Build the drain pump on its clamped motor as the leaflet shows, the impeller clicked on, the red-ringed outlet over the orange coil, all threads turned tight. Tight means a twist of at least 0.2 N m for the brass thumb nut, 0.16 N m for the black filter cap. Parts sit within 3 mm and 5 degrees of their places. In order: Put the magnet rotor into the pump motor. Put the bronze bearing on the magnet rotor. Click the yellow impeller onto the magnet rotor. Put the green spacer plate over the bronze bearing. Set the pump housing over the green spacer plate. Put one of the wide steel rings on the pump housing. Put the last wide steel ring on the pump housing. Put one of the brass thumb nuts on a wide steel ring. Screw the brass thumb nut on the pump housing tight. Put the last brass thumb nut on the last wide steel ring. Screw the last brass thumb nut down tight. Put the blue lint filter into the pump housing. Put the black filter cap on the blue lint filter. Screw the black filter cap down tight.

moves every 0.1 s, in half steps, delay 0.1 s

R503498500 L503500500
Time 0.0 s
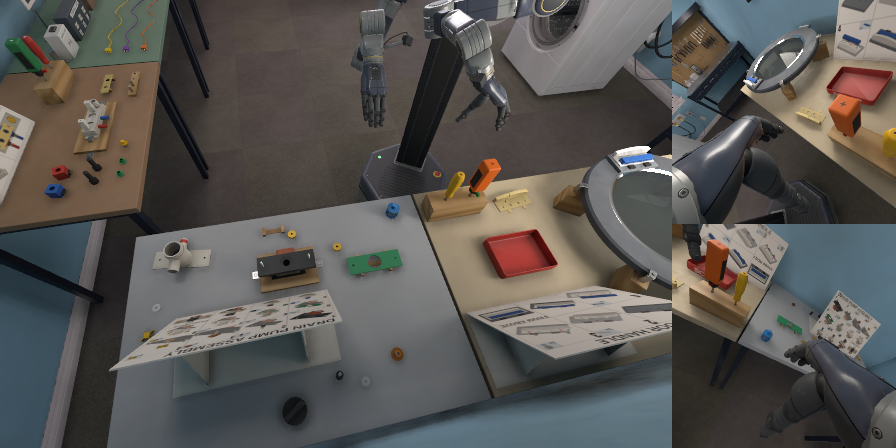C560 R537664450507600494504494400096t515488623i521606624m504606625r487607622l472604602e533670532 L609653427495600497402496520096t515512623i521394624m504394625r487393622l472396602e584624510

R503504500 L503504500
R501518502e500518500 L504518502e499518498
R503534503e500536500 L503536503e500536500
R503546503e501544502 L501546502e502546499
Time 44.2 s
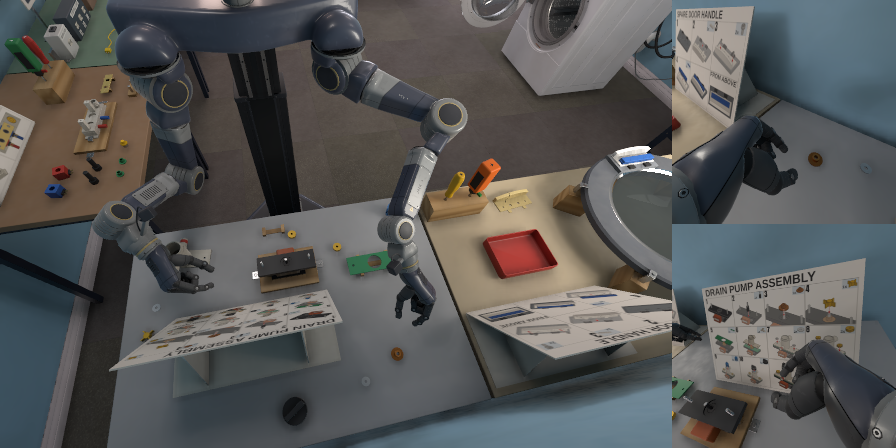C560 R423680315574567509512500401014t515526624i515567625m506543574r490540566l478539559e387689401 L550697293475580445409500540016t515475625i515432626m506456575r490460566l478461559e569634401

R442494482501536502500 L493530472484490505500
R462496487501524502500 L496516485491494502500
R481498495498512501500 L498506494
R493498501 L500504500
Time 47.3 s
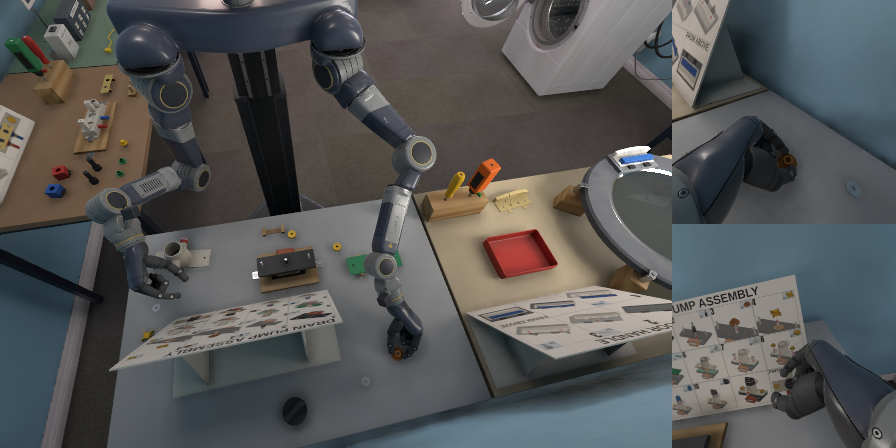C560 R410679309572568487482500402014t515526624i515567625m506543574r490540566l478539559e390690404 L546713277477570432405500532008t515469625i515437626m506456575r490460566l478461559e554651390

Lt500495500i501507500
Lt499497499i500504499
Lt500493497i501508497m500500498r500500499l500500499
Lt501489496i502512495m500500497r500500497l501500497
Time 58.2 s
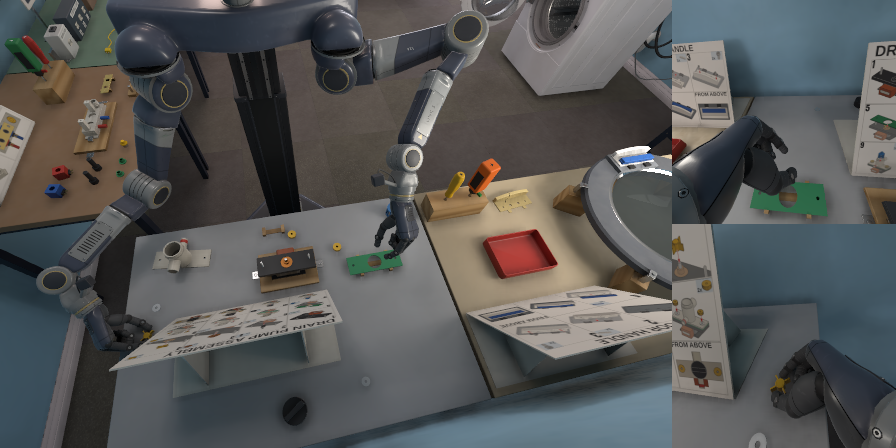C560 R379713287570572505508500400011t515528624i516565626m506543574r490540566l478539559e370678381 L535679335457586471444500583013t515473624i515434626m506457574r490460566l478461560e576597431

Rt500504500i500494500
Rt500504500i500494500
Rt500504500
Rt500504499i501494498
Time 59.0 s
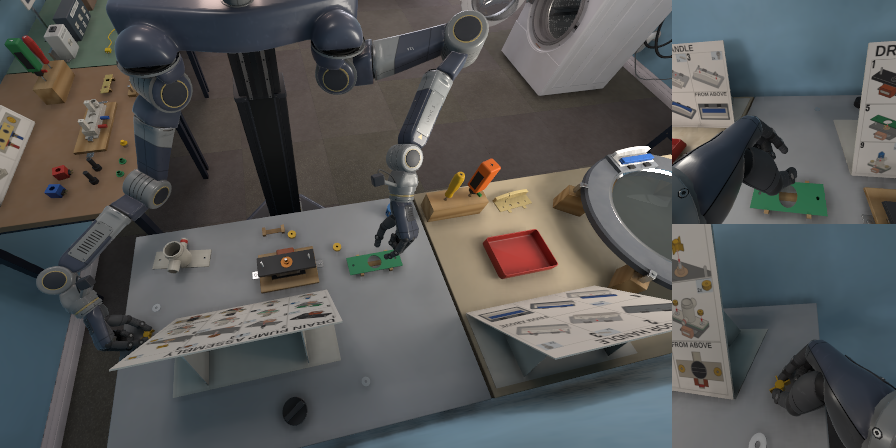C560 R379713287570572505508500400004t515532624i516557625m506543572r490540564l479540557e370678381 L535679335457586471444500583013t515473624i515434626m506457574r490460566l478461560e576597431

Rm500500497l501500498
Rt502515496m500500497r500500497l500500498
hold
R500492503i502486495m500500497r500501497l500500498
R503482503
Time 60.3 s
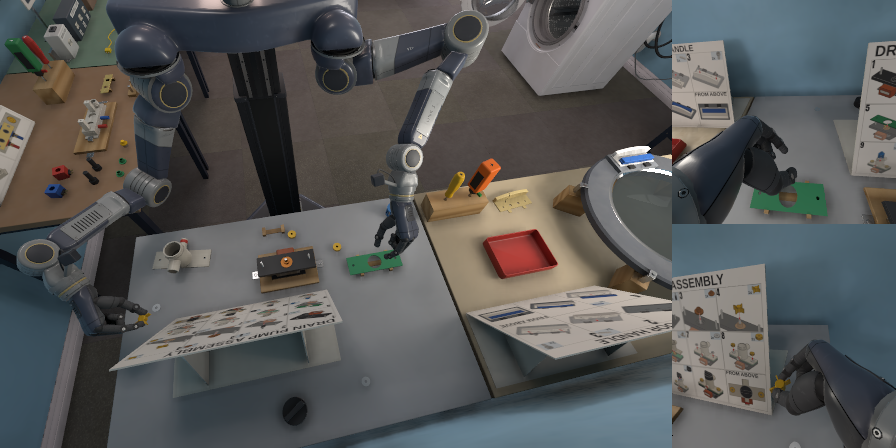C560 R389685293569571509512500401004t515532624i516558626m507545563r490542556l478541551e370679383 L535679335457586471444500583013t515473624i515434626m506457574r490460566l478461560e576597431

R595472552502484499500
R599482554500484497500e525518521
R602486554499484498500
R603486555499484498500 L500498503
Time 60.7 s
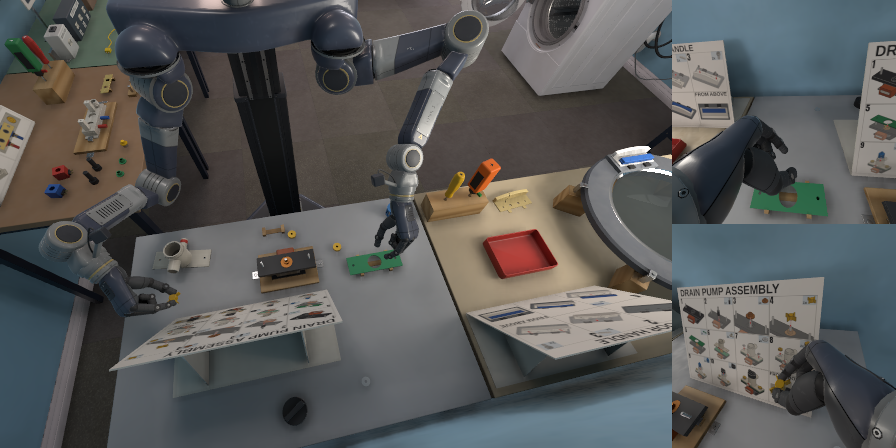C560 R412678305568571517525500403004t515532624i516558626m507545563r489542556l478542551e377683387 L535679335457586471444500583013t515473624i515434626m506457574r490460566l478461560e576597431

R603486555502484499500
R603486555502484499500
R603486555500484500500
R603486555500484500500
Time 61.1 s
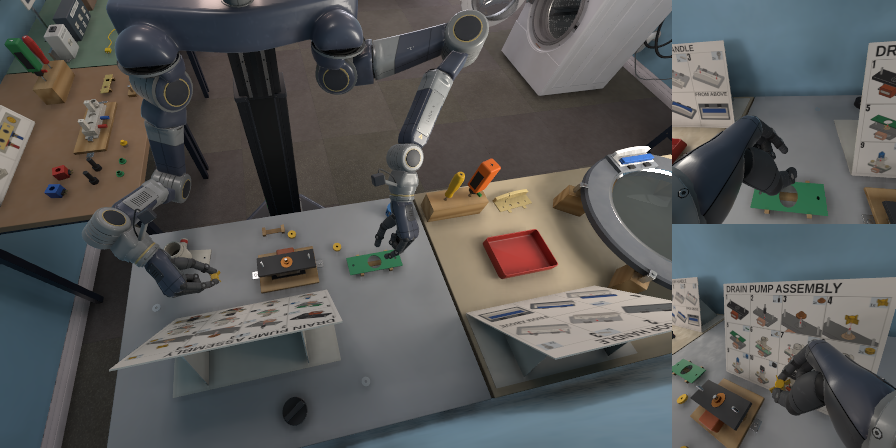C560 R432676315566571524535500406004t515532624i516558626m507545563r489542556l478542551e382685389 L535679335457586471444500583013t515473624i515434626m506457574r490460566l478461560e576597431

R601492555500484500500
R595502552499484498500e514504502
R587520548500486497500
R575538542500488500500
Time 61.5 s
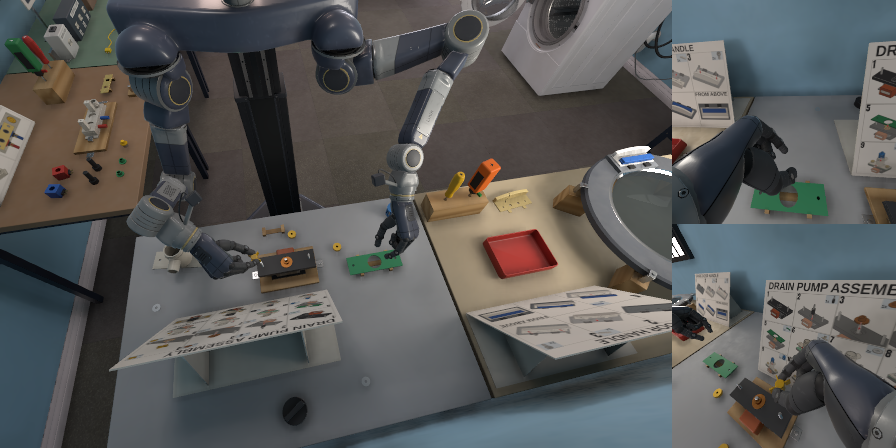C560 R455674327562572532546500411004t515532624i516558626m507545563r489542556l478542551e386687390 L535679335457586471444500583013t515473624i515434626m506457574r490460566l478461560e576597431

R556546532500492500500
R535546521499496498500
R516532510499498498500
R503516503
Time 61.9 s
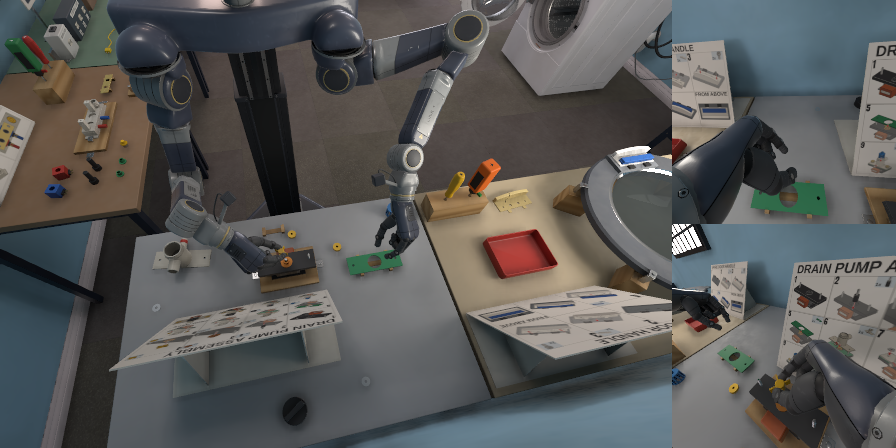C560 R468685334560571536552500414004t515532624i516558626m507545563r489542556l478542551e391689396 L535679335457586471444500583013t515473624i515434626m506457574r490460566l478461560e576597431

R498506501
R498502501
hold
R498500501
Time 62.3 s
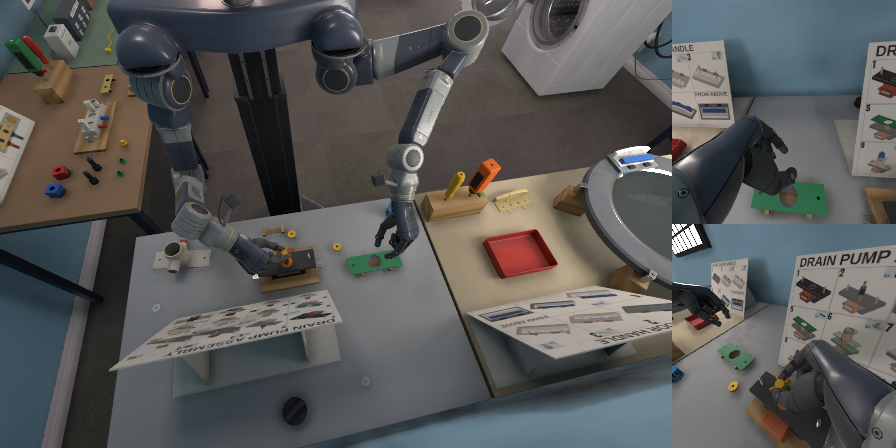C560 R469686334560571536552500414004t515532624i516558626m507545563r489542556l478542551e391689397 L535679335457586471444500583013t515473624i515434626m506457574r490460566l478461560e576597431

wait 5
R496498501
hold
hold
hold
R497506503
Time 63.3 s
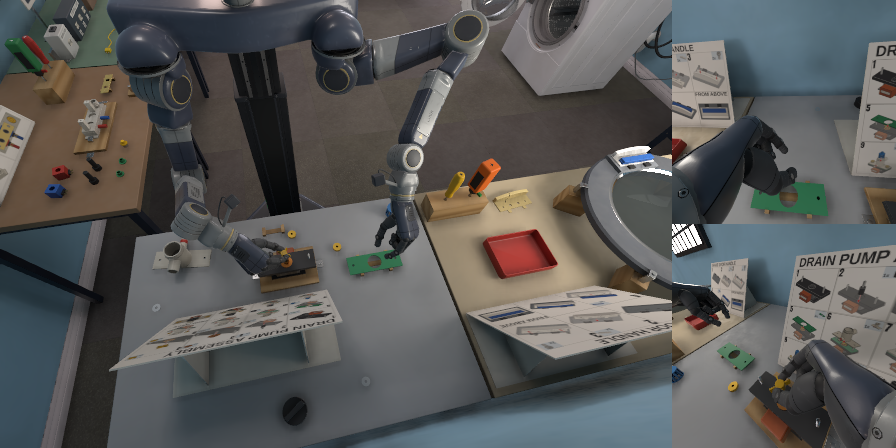C560 R468686334560571536552500414004t515532624i516558626m507545563r489542556l478542551e391689397 L535679335457586471444500583013t515473624i515434626m506457574r490460566l478461560e576597431

R497514503
R496522501
R494528502
R495526504
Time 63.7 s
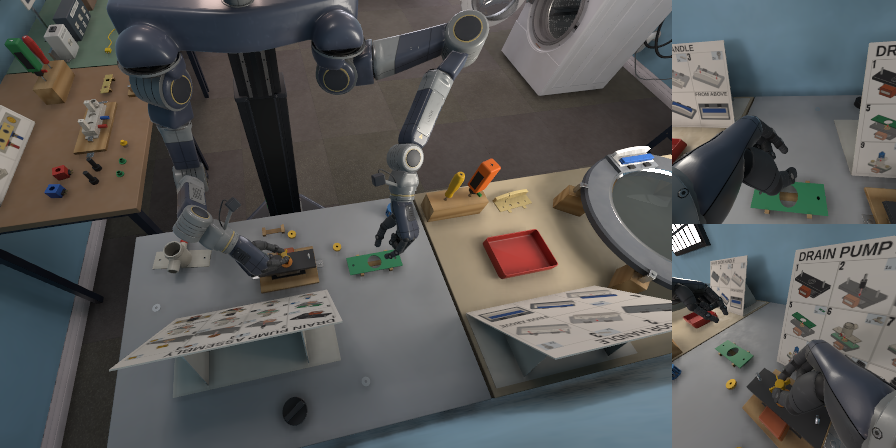C560 R468690334560571536552500415004t515532624i516558626m507545563r489542556l478542551e391690399 L535679335457586471444500583013t515473624i515434626m506457574r490460566l478461560e576597431

R497518503
R498512501501500502500
R498510501
R498508501
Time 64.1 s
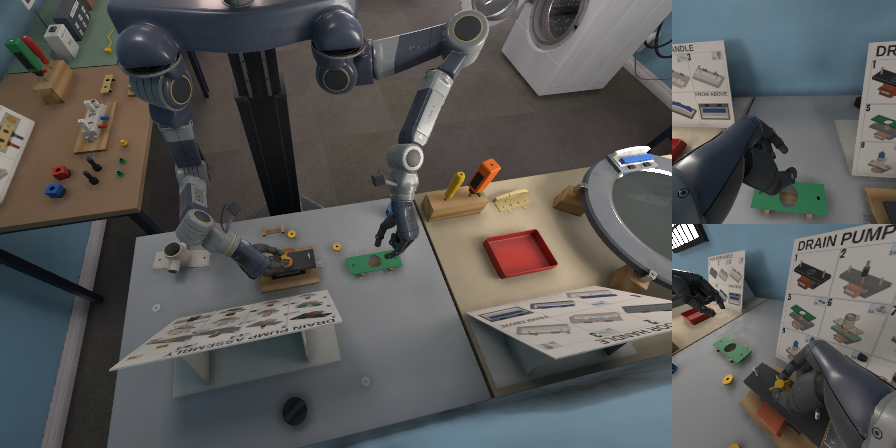C560 R468694335560571537552501415004t515532624i516558626m507545563r489542556l478542551e392690402 L535679335457586471444500583013t515473624i515434626m506457574r490460566l478461560e576597431

hold
R498502501
hold
hold
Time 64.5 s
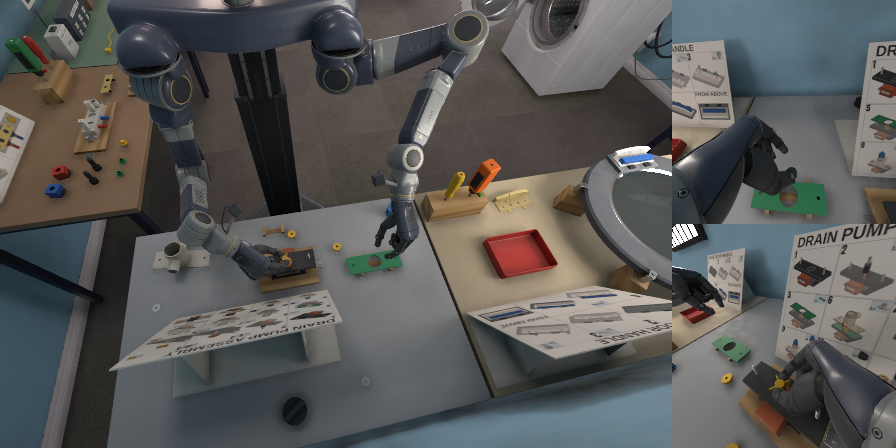C560 R468695334560572537552501414004t515532624i516557626m507545563r489542556l478542551e393690402 L535679335457586471444500583013t515473624i515434626m506457574r490460566l478461560e576597431

hold
R498502501t503524491i505477490m500500501r500500501l501500501
R498504501t505536482i507466481
R497508503t505537481i508465480
R497510503t505537481i508464479m500500499r500501499
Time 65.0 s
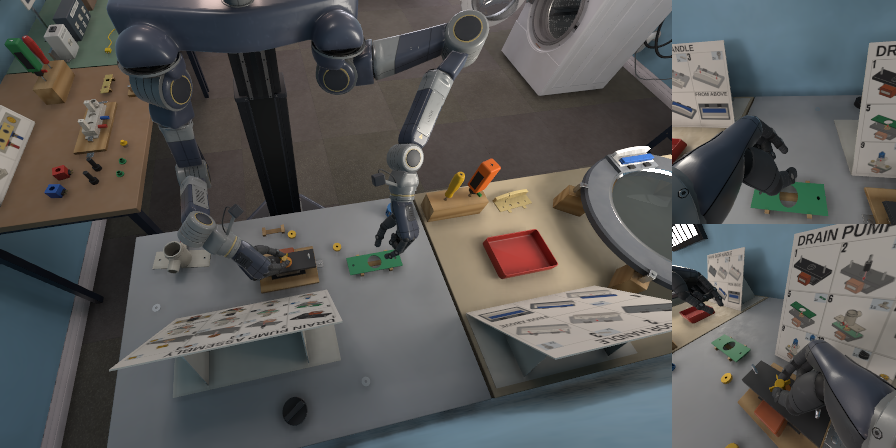C560 R468696334560572537552501415003t516534624i516557625m507545564r490542557l478542552e393690402 L535679335457586471444500583013t515473624i515434626m506457574r490460566l478461560e576597431

R498512501t503530487i506469485l500500499
R498514501t502522492i504476490m500501498
R497518503500500500500t502526489i505473487
R497522500t501530487i505469484
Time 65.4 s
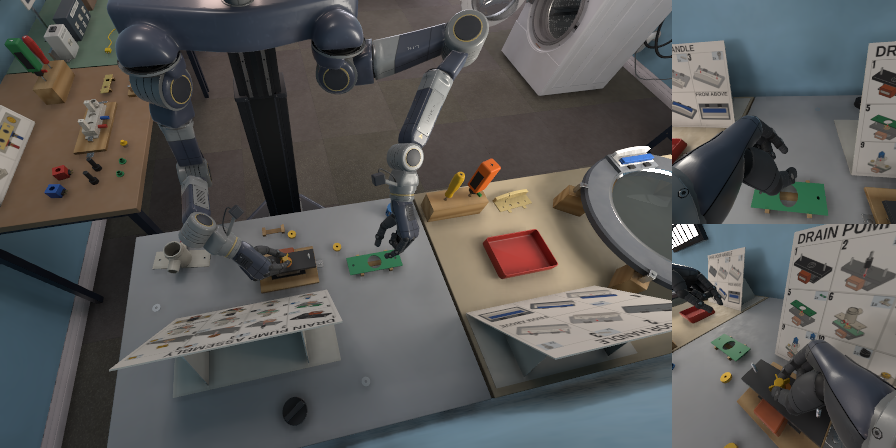C560 R468697335560571536552499414003t518534624i518558626m507546562r490543556l478542551e393690404 L535679335457586471444500583013t515473624i515434626m506457574r490460566l478461560e576597431

R498522501t501533484i505465481
R498522501t501536482i507463478m500499501
Rt501536482i507462477
Rt501535482i507463478
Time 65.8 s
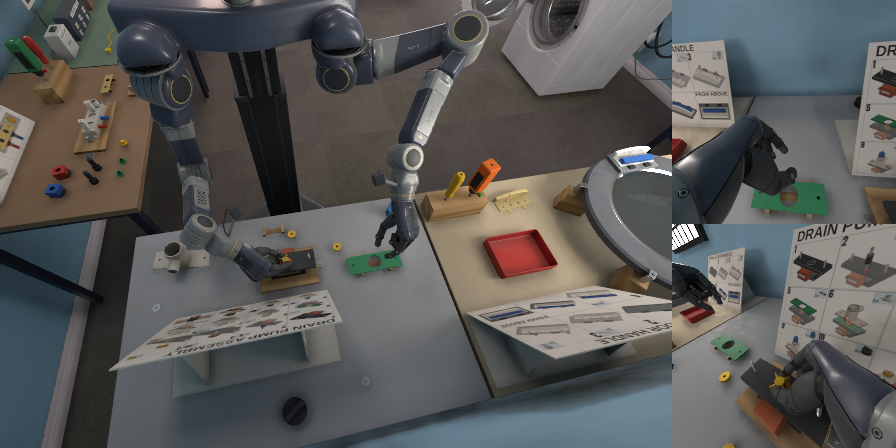C560 R468698334561571536552499414002t519535624i517556625m507545562r490543556l478542551e393690404 L535679335457586471444500583013t515473624i515434626m506457574r490460566l478461560e576597431

Ri507464478
hold
R494514502
R494506502
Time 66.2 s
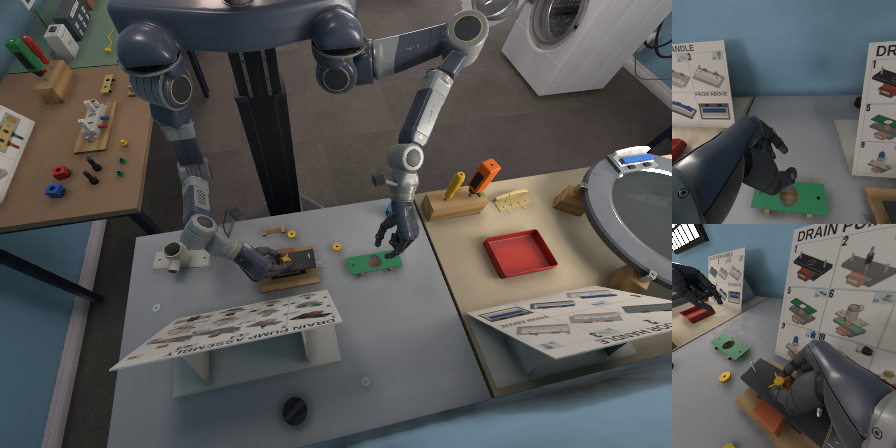C560 R468698334561571536552499415002t519534624i517556625m507545563r490543556l478542551e393690404 L535679335457586471444500583013t515473624i515434626m506457574r490460566l478461560e576597431

R496498501
R496496501
Rt501528488i505471485
R496496501t501510497i502490496
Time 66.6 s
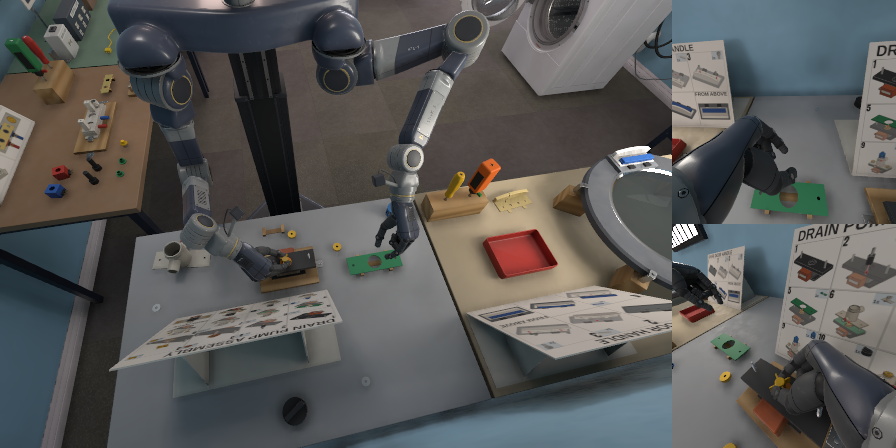C560 R468698335560571536552500415002t518534624i516556625m507545563r490543556l478542551e393691404 L535679335457586471444500583013t515473624i515434626m506457574r490460566l478461560e576597431

Rt501499500i500501500
R496498501t501498500i500502500
Rt501497500i500502500
Rt501496500i500503500
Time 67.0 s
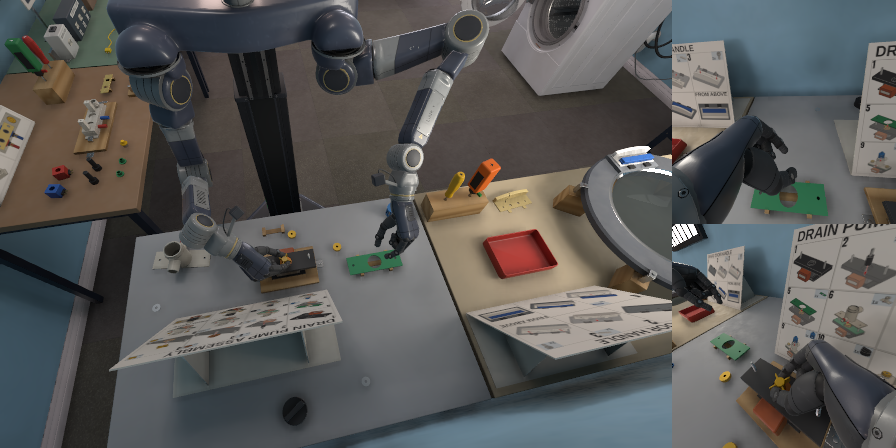C560 R468698335560571536552500414006t519531624i517560626m507545563r490543556l478542551e393690404 L535679335457586471444500583013t515473624i515434626m506457574r490460566l478461560e576597431

Rt498493500i499508499m500499505r500498504l501498504
Rt497496500m500499504r500499504l500499503
Rt497498500m500499508r500498507l501498506
Rt498500500m500500506r500500504l500499503
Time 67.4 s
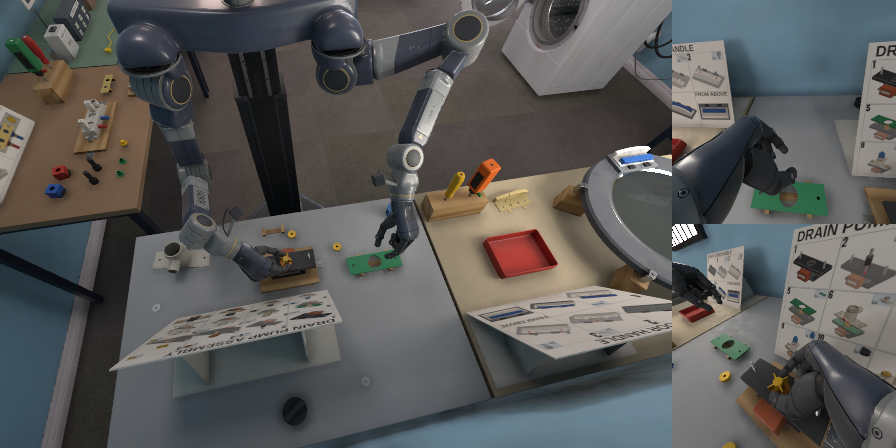C560 R468698334560571536552500414015t517526624i516567625m507544567r490542559l478540554e393690404 L535679335457586471444500583013t515473624i515434626m506457574r490460566l478461560e576597431

Ri499500500m499500506r500500503l500500503
Rm499500502r500500502l500500502
Rm500500502r500500502
Rr500500502
Rr500500502l501500501
Rr500499501
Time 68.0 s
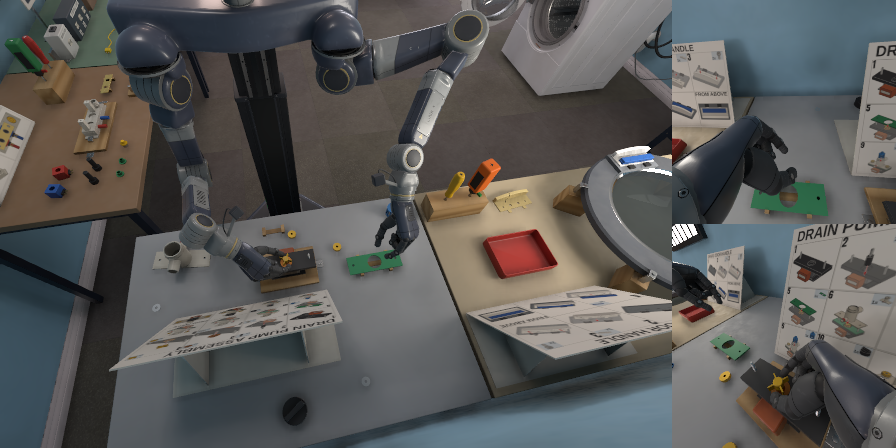C560 R468698334560571536552500414015t516526624i515568625m507543574r490541566l479539559e393690404 L535679335457586471444500583013t515473624i515434626m506457574r490460566l478461560e576597431

Rr500499501 Lt500504501i500494501m500500504
Lt500516503i500481502m499495523
Lt500529501i505470501m498472544
Lt500532499i506470498m499448545
Lt500524496i508479496m501443526
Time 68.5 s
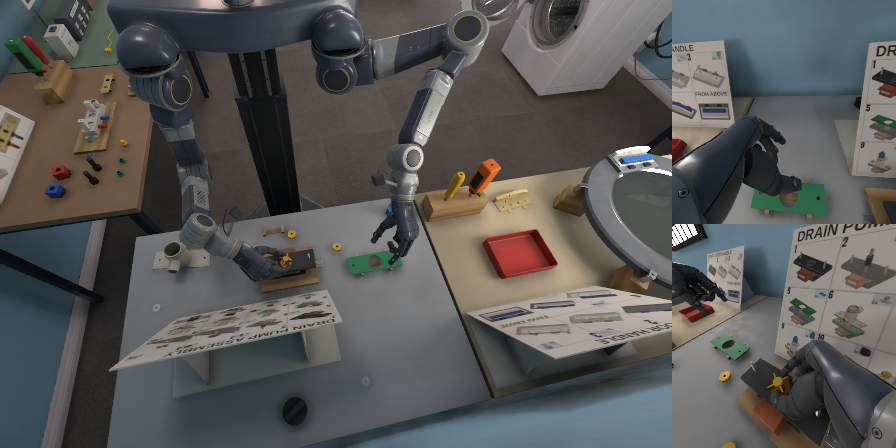C560 R468698334560571536552500414015t516526624i515568625m507543574r490540566l479539559e393690404 L535679335457586471444500583053t515494626i517409628m504443609r490460566l478461560e576597431

Lt500513497m502466507
Li503496499m502483500
hold
Lm500496500
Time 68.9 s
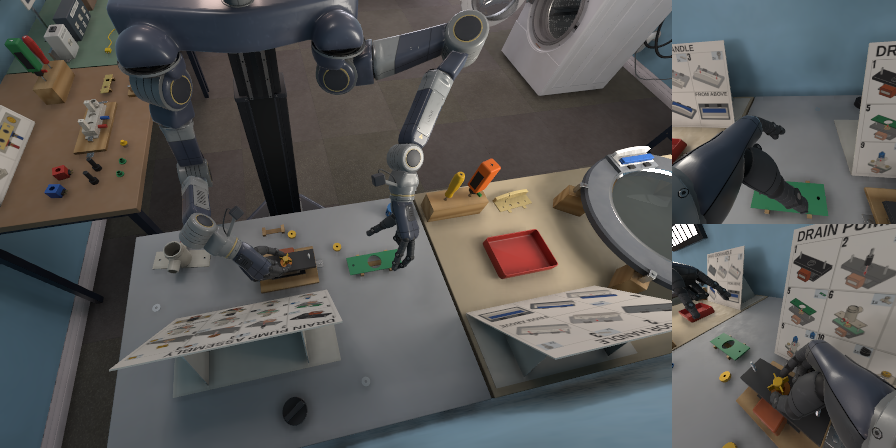C560 R468698334560571536552500414015t516526624i515568625m507543574r490540566l479539559e393690404 L535679335457586471444500583096t515512623i523396625m506396625r490460566l478461560e576597431

hold
hold
Le505520509
Le508540517
Le510552525
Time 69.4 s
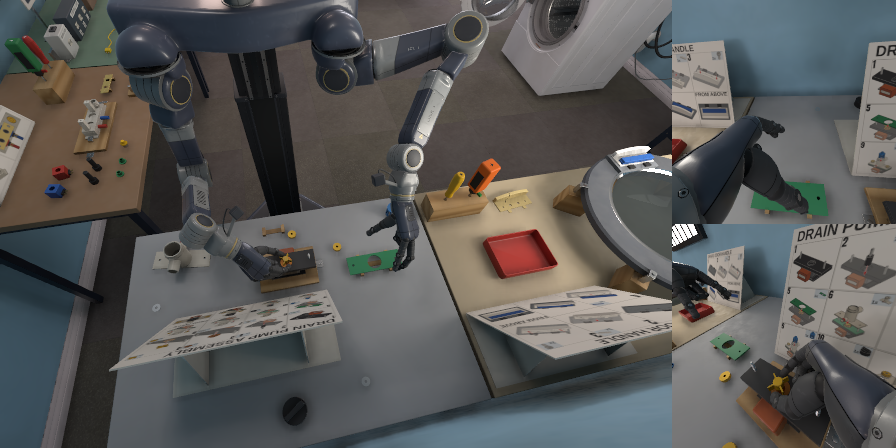C560 R468698334560571537552500414015t516526624i515568625m507543574r490540566l479539559e393690404 L535679335457586471444500583096t515512623i524394624m506393625r490460566l478461560e576601433

Le508558527
L498500501e505564522
Le503566523
Le499572524
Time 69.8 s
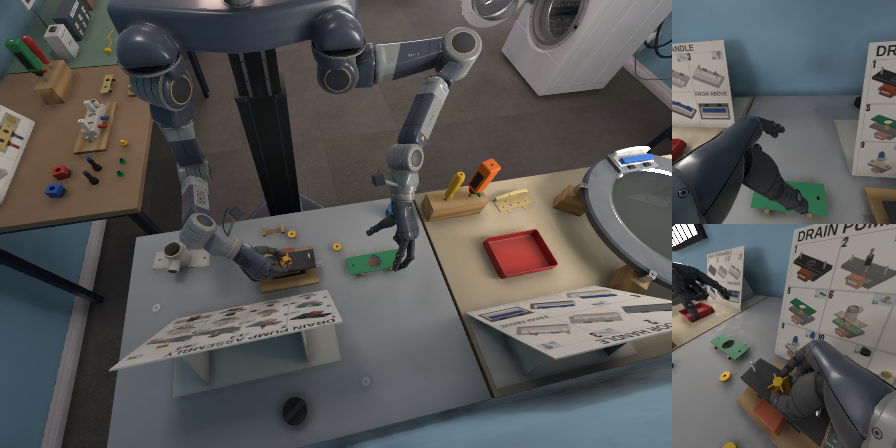C560 R468697334560571536552500415015t516526624i515568625m507543574r490540566l479539559e393690404 L535679335457586471444500583096t515512623i524394624m506393625r490460566l478461560e578615439

Le495574522
Le491576520
Le487578518
L497500503500502500500t500491501i500505501m500505500e483570511
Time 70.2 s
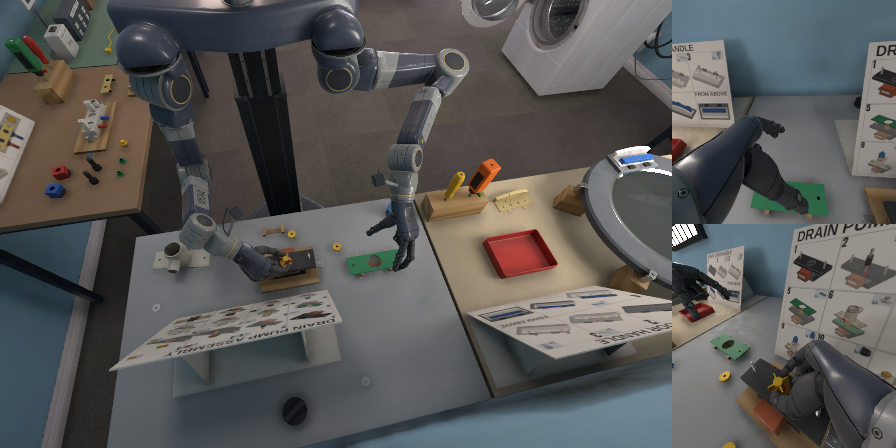C560 R468698334560571536552500414015t516526624i515568625m507543574r490540566l479539559e393690404 L535679335457586471444500583096t515512623i524394624m506393625r490460566l478461560e576627443

R496492501 L497502503502504496500t500485501i500512501m500512500e491536502
R492484499 L498508504505508491500i500514501m500512500
R484474493500502500500 L495518507511516481500t500494500i500506500m500511500
R473466488502506499500 L493528508514522473500t500498500i500504500m500505500
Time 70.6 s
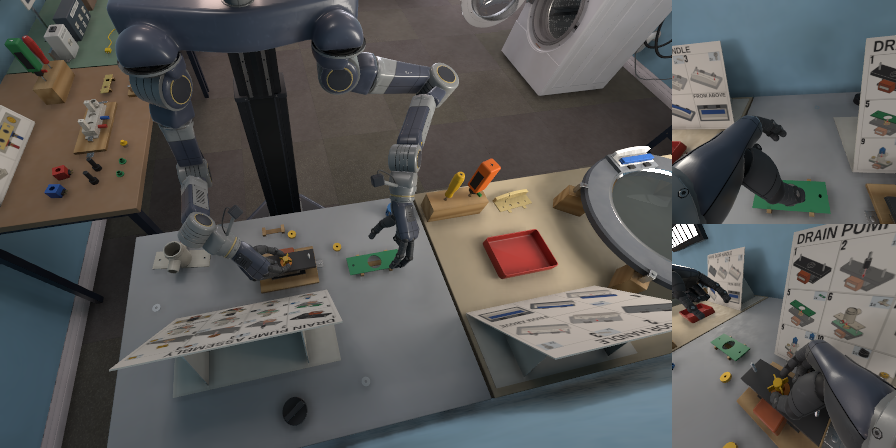C560 R467695334560571536552500414015t516526624i515568625m507543574r490540566l479539559e393690402 L535681336460589476449500586077t515498624i524407626m506405625r490460566l478461560e575634442

R452462482502512499500 L493534511516526466500t500496500i500501500m500501500
R430462474502522499500 L491540515516528462500t500499500i500502500m500501500
R410464467500532497500 L491544515516528462500
R396468463500536497500 L493542513512526464500e505484458
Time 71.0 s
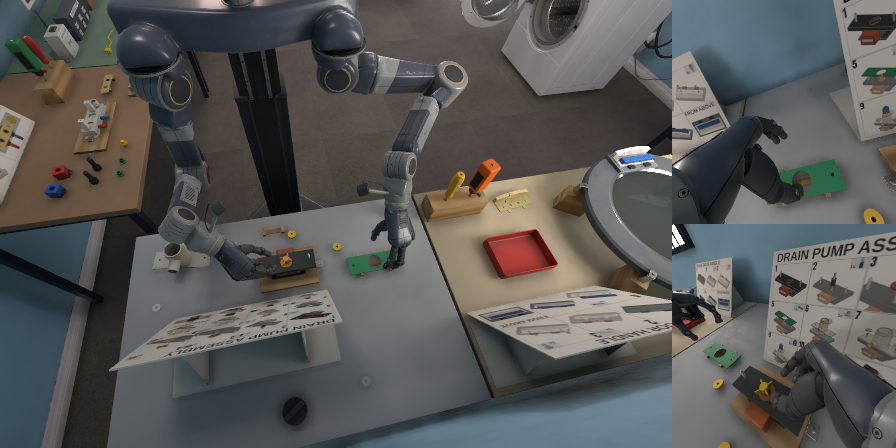C560 R455687329565570529540501408015t516526624i515568625m507543574r490540566l479539559e393690404 L535689339482598493467500594072t515496624i524409626m506409625r490460566l478461560e577628433

R391472460500538497500 L493540511507520474500e501492466
R389476458502540499500 L493534508503514482500e498506478
R391478460500540500500 L497522505502508490500
R392482461499538498500 L498510504
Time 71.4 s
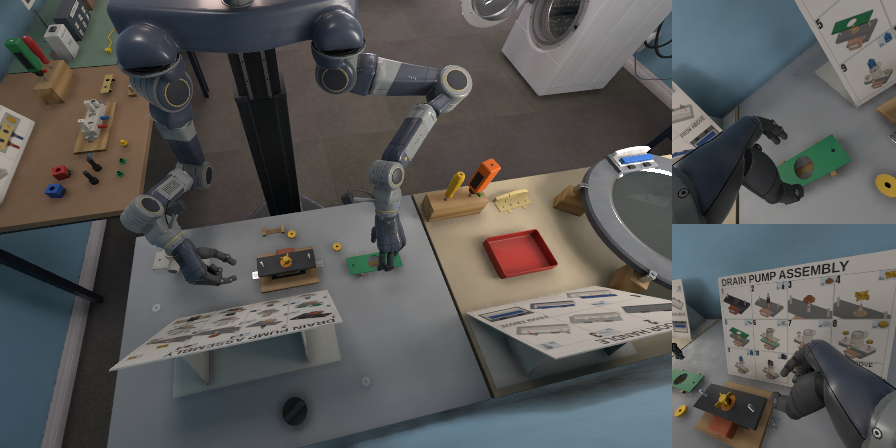C560 R435682320571569511515500401015t516526624i515568625m507543574r490540566l479539559e393690405 L534697341498600500480500598072t515496624i524410626m506409625r490460566l478461560e577628428

R402488464500536497500 L498504501
R417492470500530497500 L498502501
R442496479500522500500e488498497
R467498488498514501500
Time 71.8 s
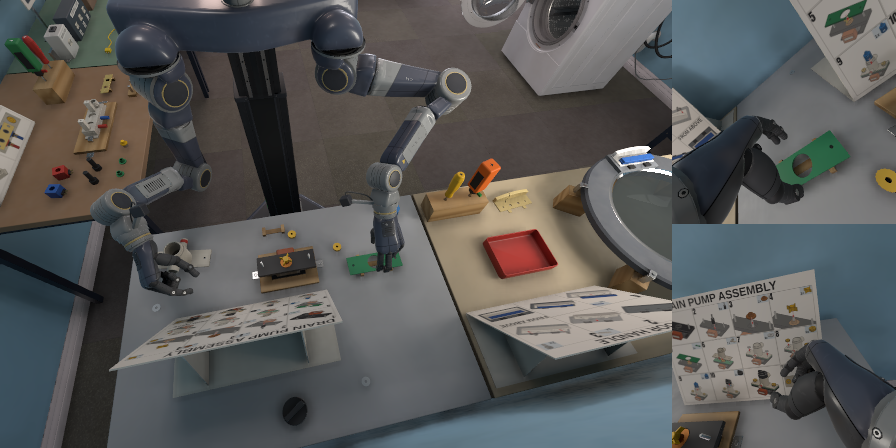C560 R412679310573568490486500401015t516526624i515568625m507543574r490540566l479539559e390690404 L534699341500600500481500598072t515496624i524410626m506409625r490460566l478461560e577629428

R486498496
R496498501
hold
hold
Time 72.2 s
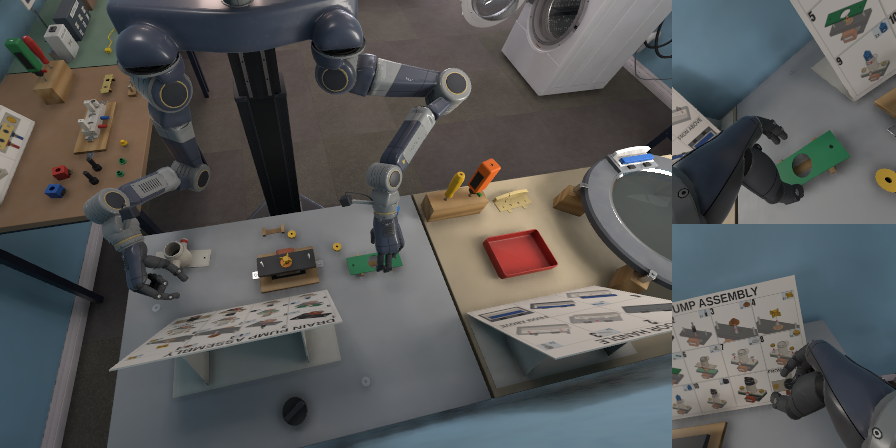C560 R409679309572568487482500402015t516526624i515568625m507543574r490540566l479539559e390690404 L534699341499600500481500598072t515496624i524410626m506409625r490460566l478461560e577629428

hold
hold
R501500502
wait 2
L498502501
L498510501
